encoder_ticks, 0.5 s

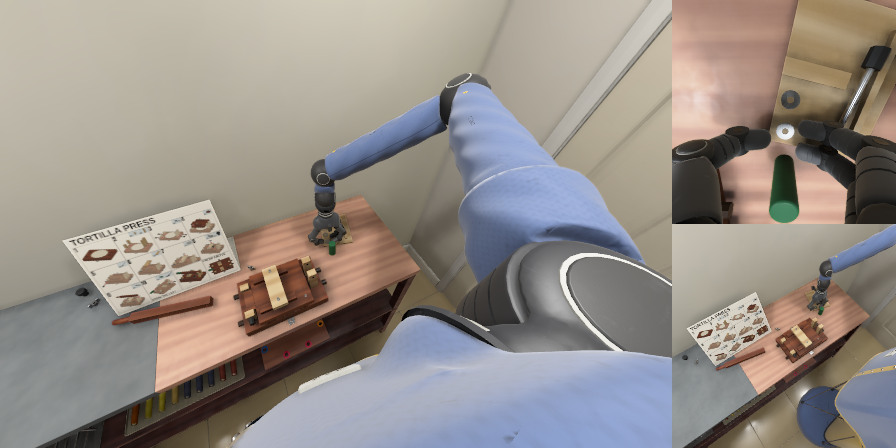R joints 91 46 -124 107 -58 -8 -112, 666 -311 899, -1 0 -100, -17 -99 0, 29, tips 0 -27 159, 15 25 160, -15 25 160. Torso joints 894. Base. Head -30 49. Camera 125 -47 1707, 57 -32 -76, -50 -87 0
3085,2574,642,3267,1383,1953,774,29,0,-27,159,15,25,160,-15,25,160,894,0,0,2048,1709,2602

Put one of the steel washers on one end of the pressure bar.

3074,2572,641,3258,1392,1946,767,29,0,-26,159,15,25,160,-15,25,160,895,0,0,2048,1709,2602
